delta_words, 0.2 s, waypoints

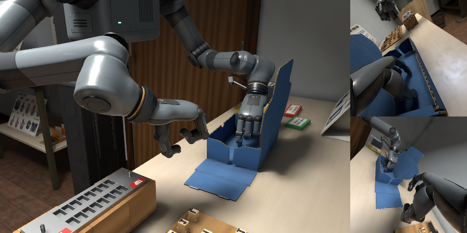R 27 251 511, 31 94 15, 86 -34 38, 21, tips 17 20 108, 26 72 109, 6 43 75, -13 40 67. L 209 357 779, 0 100 0, 36 0 93, 26, tips 17 -19 124, 26 -79 125, 6 -44 75, -13 -40 66. Base. Camera 376, 0 34 94, 100 1 0

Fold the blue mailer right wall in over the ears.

R down 2 near 4 tipaway 0 open 1t500500500i501500500m500500500r500500500 L left 1 down 10 tipaway 0 open 1t500498500i500498500m500500500r500500500 B500500500
